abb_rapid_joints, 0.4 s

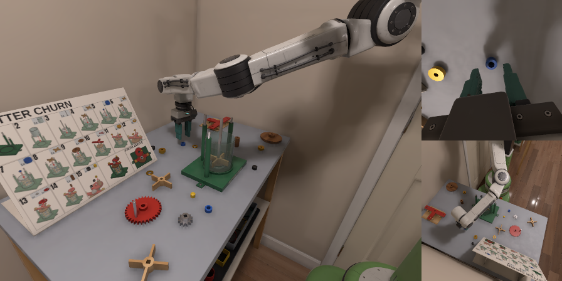R joints -42 66 92 59 -70 -77 -6, 893 61 52, 0 0 -100, -24 -97 0, 38. Torso joints 579. Base. Camera 359 724 472, 45 -76 -46, -84 -53 6
MoveAbsJ [-41.8,65.9,92.1,59.2,-69.7,-76.5,-6.4], vmax, fine, tool0;
g_MoveTo 37.6;
Set_torso [579.3];
Set_base [0.0,0.0,0.0];

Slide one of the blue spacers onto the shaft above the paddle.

MoveAbsJ [-40.0,63.1,91.8,54.1,-68.3,-73.5,-3.8], vmax, fine, tool0;
Set_base [0.0,-0.1,0.0];
